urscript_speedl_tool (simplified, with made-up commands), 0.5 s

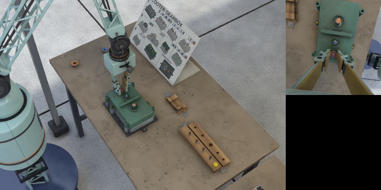R -102 1432 1126, -1 100 0, -83 0 -55, 25. Camera 1547, 0 80 60, 100 0 0

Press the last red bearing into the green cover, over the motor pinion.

speedl(in_tool([0.001, -0.001, -0.013, 0.00, 0.00, 0.00]), a=5)
rq_move(203)
